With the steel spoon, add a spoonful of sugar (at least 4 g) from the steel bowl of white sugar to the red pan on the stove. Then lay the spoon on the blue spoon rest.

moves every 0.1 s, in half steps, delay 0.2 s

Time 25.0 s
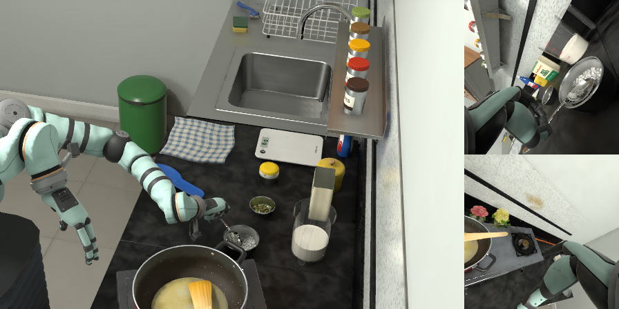C538 R440725466500600501567501426081t513490603i518589604m503590605e364703443 L508831597518590539420537452000t515469589i516457593m505470582e432793626

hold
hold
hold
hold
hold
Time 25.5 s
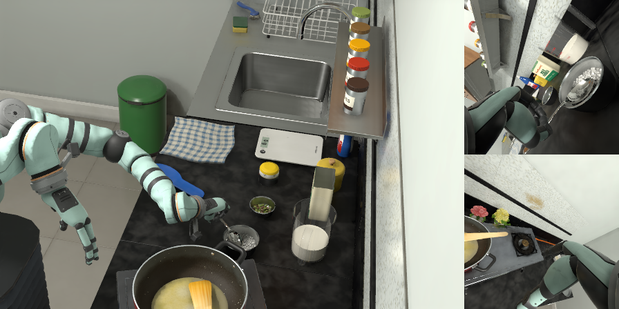C538 R440725466500600501567501426081t513490603i518589604m503590605e364703443 L508830597518590539420537452000t515469589i516457593m505470582e432793626

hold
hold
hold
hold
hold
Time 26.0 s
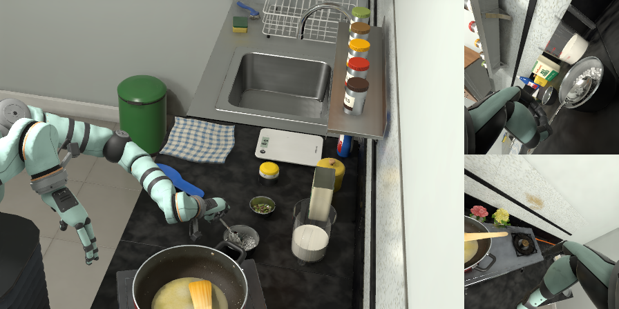C538 R440725466500600501567501426081t513490603i518589604m503590605e364703443 L508831597518590539420537452000t515469589i516457593m505470582e432793626

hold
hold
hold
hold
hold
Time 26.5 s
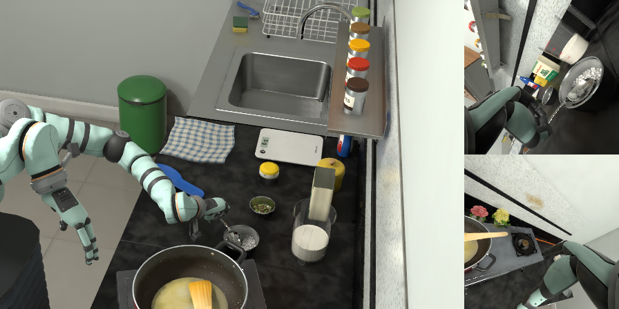C538 R440725466500600501567501426081t513490603i518589604m503590605e364703443 L508831597518590539420537452000t515469589i516457593m505470582e432793626

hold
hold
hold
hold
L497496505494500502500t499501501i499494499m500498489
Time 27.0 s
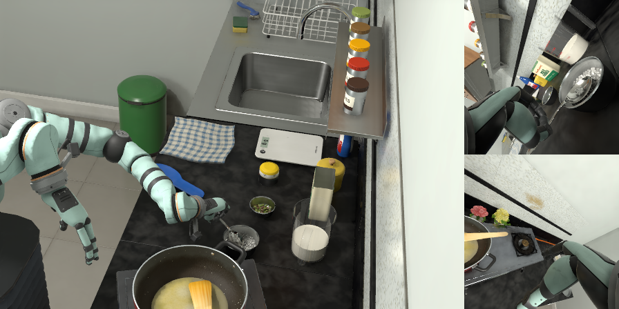C538 R440725466500600501567501426081t513490603i518589604m503590605e364703443 L508831597518590539420537452000t515469589i516457593m505470582e432793626

L498498507488500503500t500507502i499488499m500494483
L497498511481498507500t499510502i498486499
L498498515476498511500
L499500517472498512500
L497500519472498510500t500502499m500499499
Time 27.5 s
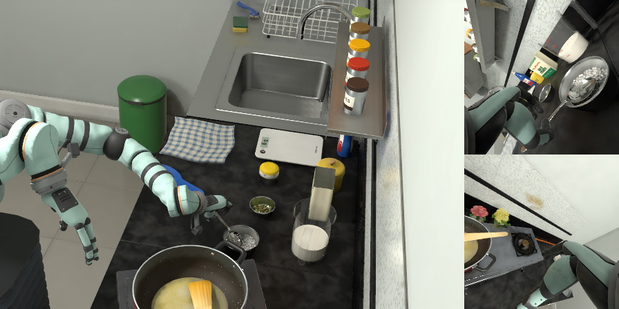C538 R440725466500600501567501426081t513490603i518589604m503590605e364703443 L508831598513596526419525448010t514477591i514444591m505465565e432792630

L498500515476498509500m500499498
L499500511481498507500
L498502507489498505500
L495508504
L495510504
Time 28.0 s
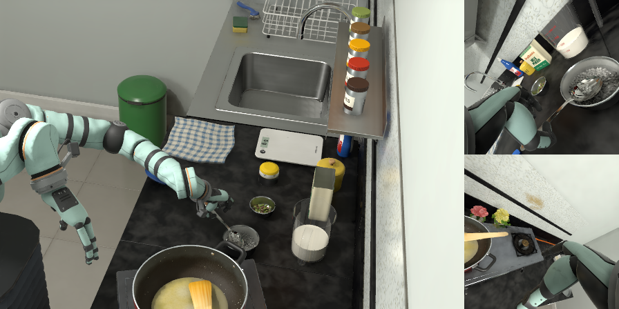C538 R440725466500600501567501426081t513490603i518589604m503590605e364703443 L508833601504600507419508443013t514479590i514442591m505464563e430791635

L497510503
L497510503
L496506501
L496502501
hold
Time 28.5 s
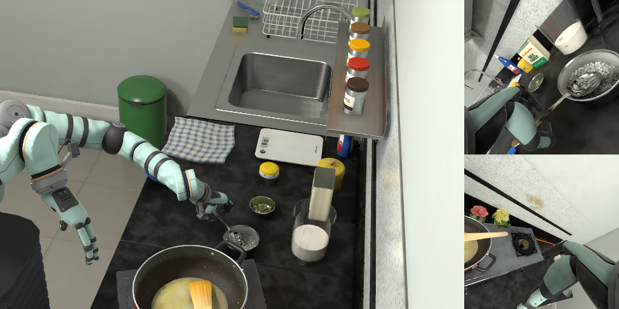C538 R440725466500600501567501426081t513490603i518589604m503590605e364703443 L507836602504600507419507442013t514479590i514442591m505464563e429792635

hold
hold
hold
hold
Lt500498500i500502500
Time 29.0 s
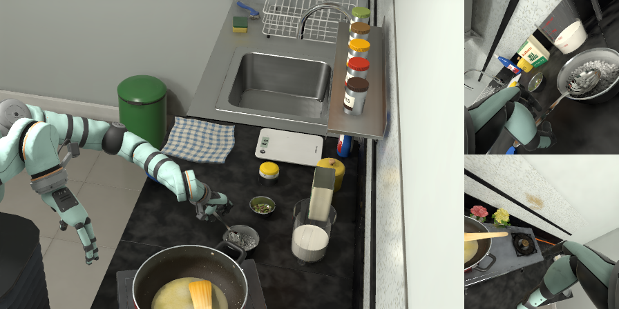C538 R440725466500600501567501426081t513490603i518589604m503590605e364703443 L507836602504600507419508442013t514479590i514442591m505464563e429793635

Lt500496500i500505500
L498494499
Lt500496500i500505500
L498496501i500505500
Li500505500
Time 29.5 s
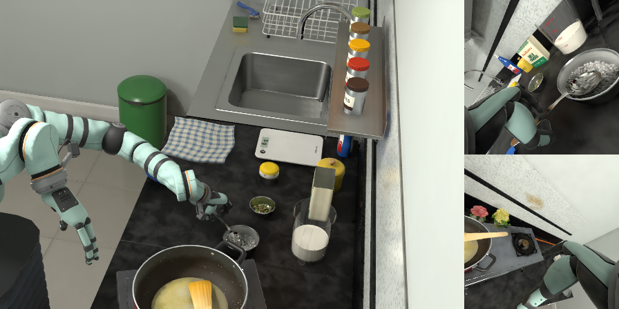C538 R440725466500600501567501426081t513490603i518589604m503590605e364703443 L507836602504600507419508442007t515475590i515447592m505464563e429793635

Lt500498500i501505500
Lt500498500i501505500
Lt500497500i501505500
Lt500497500i500505499
Lt500499499i500502498m500500499
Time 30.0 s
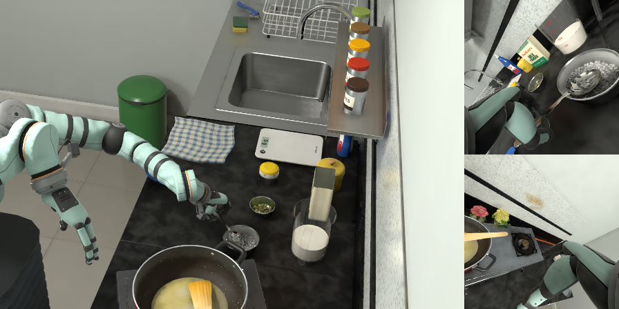C538 R440725466500600501567501426081t513490603i518589604m503590605e364703443 L507836602504600507419508442001t515472590i516454592m505464563e429793635

Lt501496497i501504496m500500498
Li501503497m500500497
Lt501494498i501505498
Lt500493498i501506498m500500497
Li501507497m500500497
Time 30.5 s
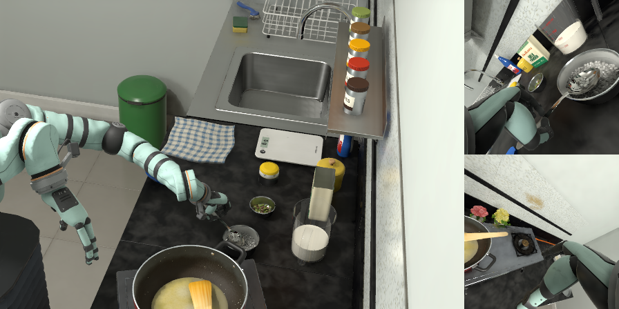C538 R440725466500600501567501426081t513490603i518589604m503590605e364703443 L507836602504600507419508442000t515472590i516454591m505464560e429793635

Lt500492497i501508496
Lt500491496i501509495m500500497
hold
Lt501490495i502510494m500500497
hold
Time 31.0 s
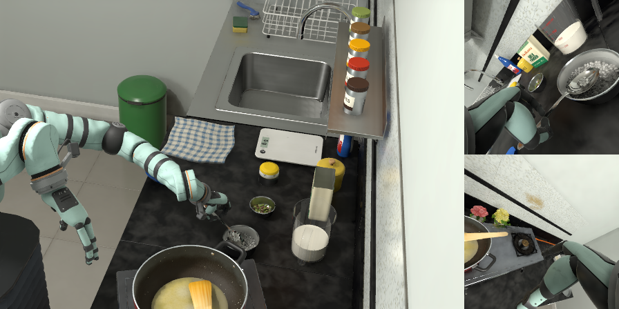C538 R440725466500600501567501426081t513490603i518589604m503590605e364703443 L507836602504600507419508442000t515471590i518455593m505464556e429793635

hold
Li502511493m500499499
Lt501491496m500499499
hold
Lm500499499
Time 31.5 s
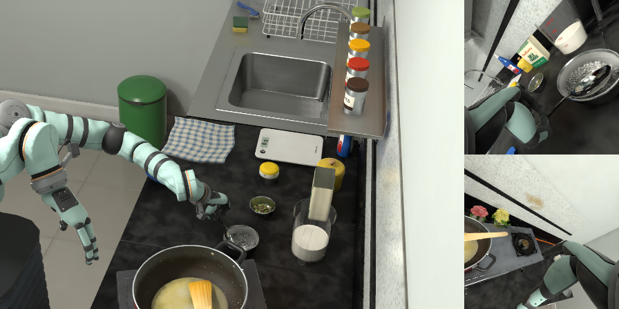C538 R440725466500600501567501426081t513490603i518589604m503590605e364703443 L507836602504600507419508442000t515469590i516458591m505463553e429793635

hold
hold
L496498499499498496500
L494498500496494495500
L491500498495488491500
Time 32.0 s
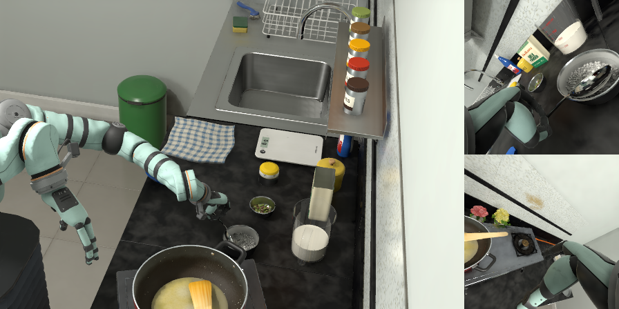C538 R440725466500600501567501426081t513490603i518589604m503590605e364703443 L507836602505600507419508442000t515469590i516457591m505462552e429793635

L489504499495482489500e498508499
L489504497494480487500
L488504495494478485500t501492496i501507496
L486504496493476483500
L488504495496480487500
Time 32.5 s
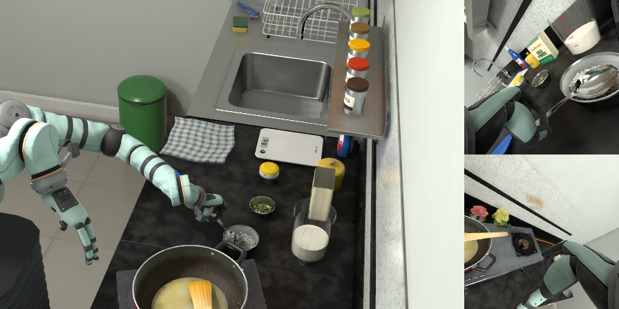C538 R440725466500600501567501426081t513490603i518589604m503590605e364704443 L505838601516599503431513429000t515467590i517459590m505462552e428796635

Lt501491495i501507495
L498498499499498498500
hold
Lt501494497i501505497m500500499
Lt500499500i500501500
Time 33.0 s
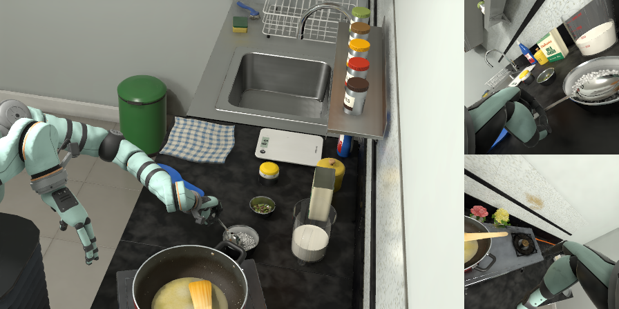C538 R440725466500600501567501426081t513490603i518589604m503590605e364704443 L504838600522598502439516423000t514467590i517459591m505462552e427799634

Li501500500m500500501
Lm500501503
Li500501499m500501504
Li500501499
L496492499t501501499i500499499m500500503
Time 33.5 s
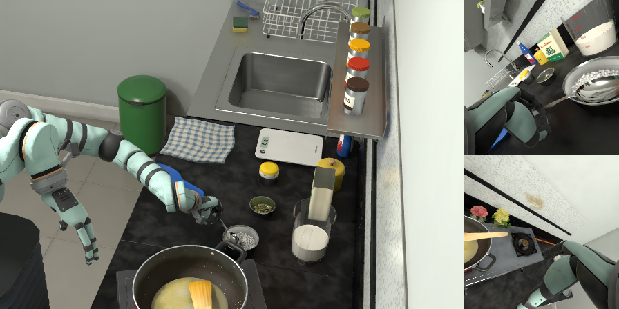C538 R440725466500600501567501426081t513490603i518589604m503590605e364704443 L504838600522598503439516423000t514467590i517458591m505463554e427799634

L495486497t500506500i499491500m500500504
L495482495t500511502i498485501m500500506
L495478495t499511501i497486501
L499476498501506502500
L505474503504512505500t500503499i499497500
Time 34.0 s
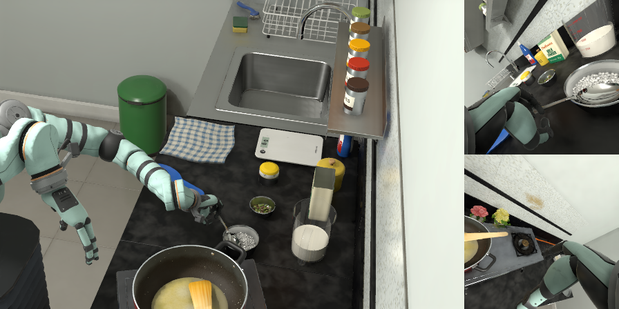C538 R440725466500600501567501426081t513490603i518589604m503590605e364704443 L504835599522598502439516423009t514476591i515445592m505463561e427798634

L509480504507522509500m500500501
L514490504508534512500
L516494504508538514500
L516494504510538514500
L513496503508534512500
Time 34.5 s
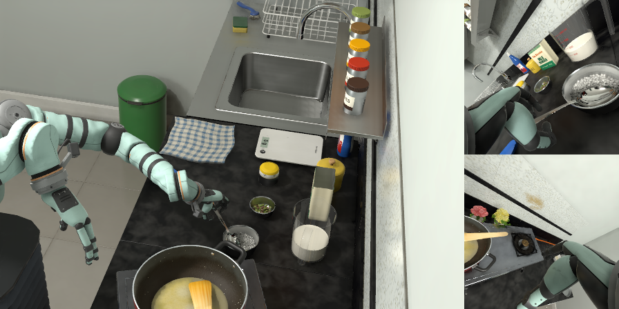C538 R440725466500600501567501426081t513490603i518589604m503590605e364704443 L507832600513599504420513441013t514479590i514442592m505463562e428793637

L511494501505528509500
L504494501504518505500
hold
L498498501
hold
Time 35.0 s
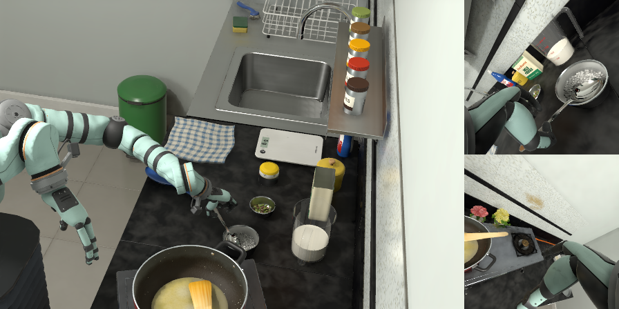C538 R440725466500600501567501426081t513490603i518589604m503590605e364704443 L509832600507599508409509460013t514479590i514442592m505463562e429790639

hold
hold
hold
hold
hold
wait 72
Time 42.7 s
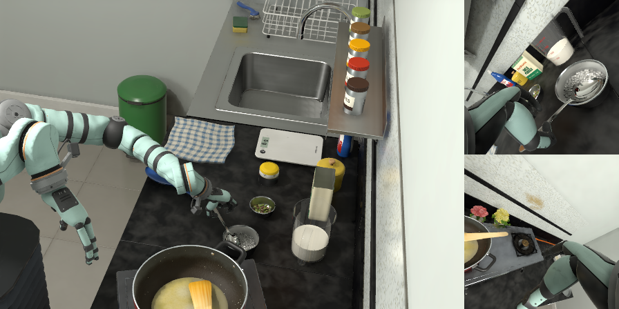C538 R440725466500600501567501426081t513490603i518589604m503590605e364704443 L509832600507599508409509460013t514479590i514442592m505463562e429790639

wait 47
L497502503500500508500
L495506504502500514500
L494508502503500510500
L497510503
L497508503
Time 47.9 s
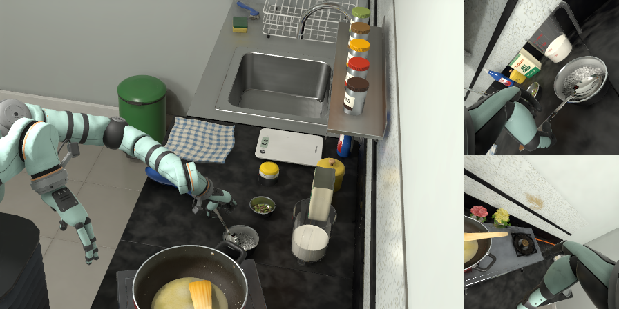C538 R440725466500600501567501426081t513490603i518589604m503590605e364704443 L509833601500600509409504460013t514479590i514442592m505463562e430790637

L495506504e501496502
hold
hold
hold
hold
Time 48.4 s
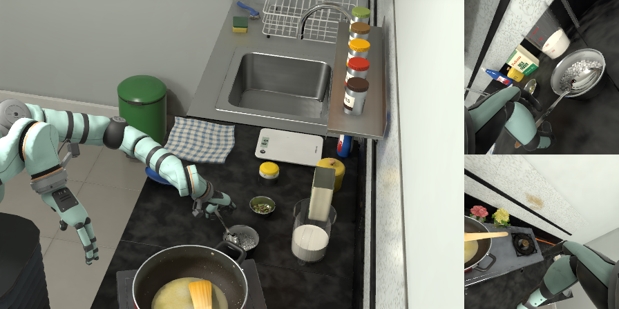C538 R440725466500600501567501426081t513490603i518589604m503590605e364704443 L508836602500600509408503460013t514479590i514442592m505463562e430789638

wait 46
Li500501500
L498498499t501495500i501505500
hold
L496498501i501505500
Lt500498500i500505500
Lt500499500i501505500
Lt500498500i501505500
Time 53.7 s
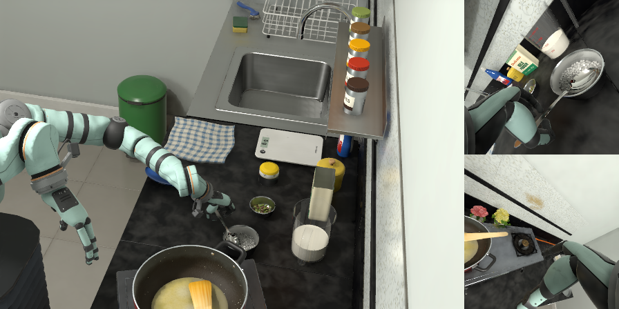C538 R440725466500600501567501426081t513490603i518589604m503590605e364704443 L508836602500600509408503460006t515474590i515448592m505463562e430790638

Lt500498500i501505500
Lt500497500i500505500
Lt500501500i500501500
Lt500498498i500503497m500500499
Lt500494496i501506495m500500497
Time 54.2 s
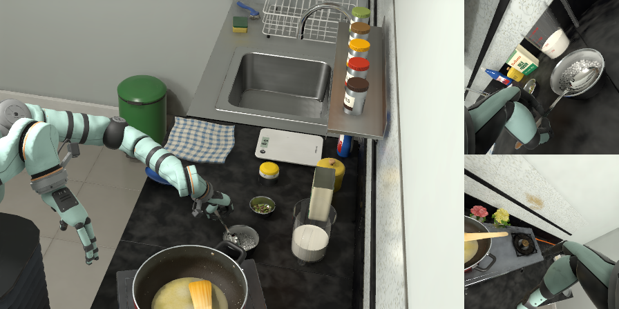C538 R440725466500600501567501426081t513490603i518589604m503590605e364704443 L508836602500600509408503460002t515473591i516454593m505463562e430790638

Lt501491495i502508494
Li502507496m500500497
Lt501493498i501506498m500500497
Lt500497500i498504499
Lt499499501i497503499m500500497
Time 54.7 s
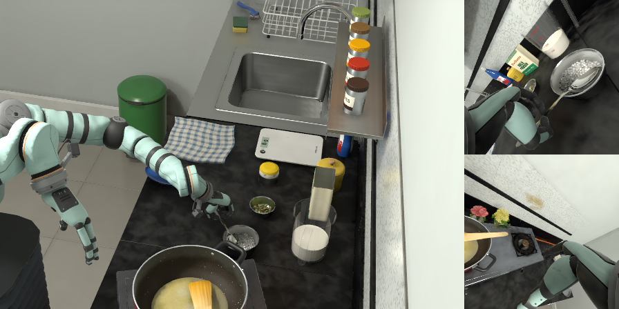C538 R440725466500600501567501426081t513490603i518589604m503590605e364704443 L508836602500600509409503460000t516470589i519455591m505463559e430790638

Lt500499500i499504497m500500499
Lm499501503
hold
hold
Lm500501503
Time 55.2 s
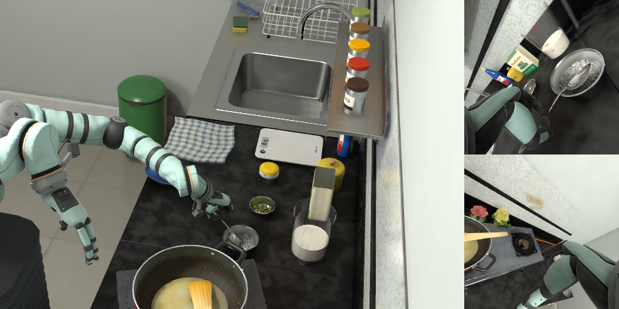C538 R440725466500600501567501426081t513490603i518589604m503590605e364704443 L508836602500600509408503460000t515471589i516455592m505464559e430790638

hold
Lt500497499m500501502
Lm500501502
hold
hold
hold
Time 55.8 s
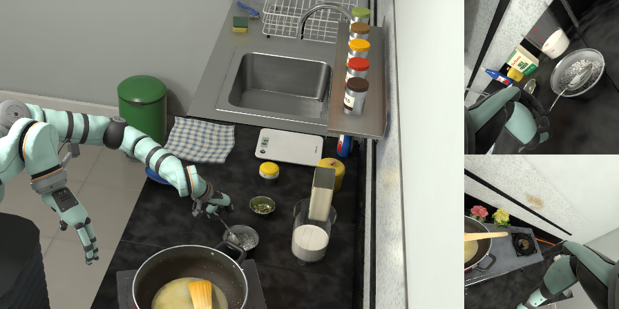C538 R440725466500600501567501426081t513490603i518589604m503590605e364704443 L508836602500600509408503460000t515471589i516455592m505466563e430790638

Lm500502505
L498494499
Lm500502505
L498496501m500502506
Lm500502506
Lm500501506
Lm500502505
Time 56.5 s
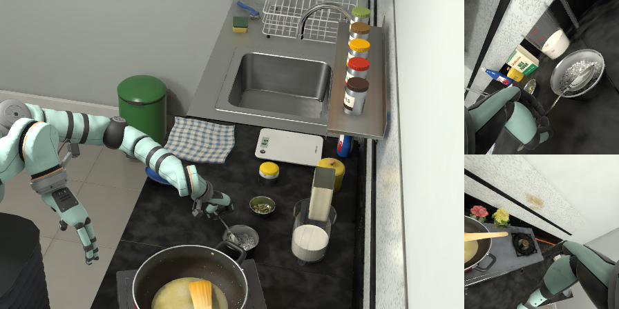C538 R440725466500600501567501426081t513490603i518589604m503590605e364704443 L508836601500600509408503460000t515471589i516455592m505470572e430789638

Lm500501506
Lm500500506
Lm500500506
hold
hold
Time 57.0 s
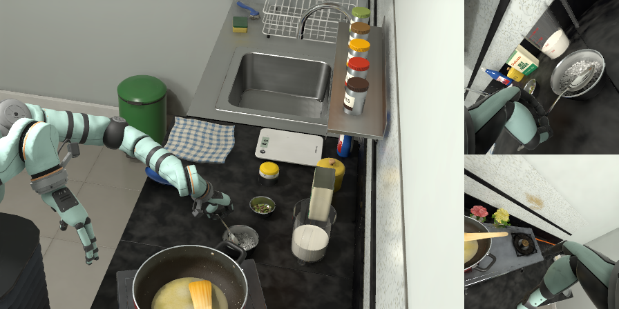C538 R440725466500600501567501426081t513490603i518589604m503590605e364704443 L508836601500600509408503460000t515471589i516455592m505471581e430789638

hold
hold
hold
hold
hold
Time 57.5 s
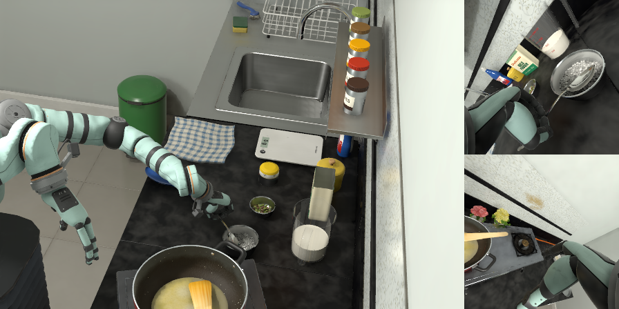C538 R440725466500600501567501426081t513490603i518589604m503590605e364704443 L508836602500600509408503460000t515471589i516455592m505471582e430789638

hold
hold
hold
hold
hold
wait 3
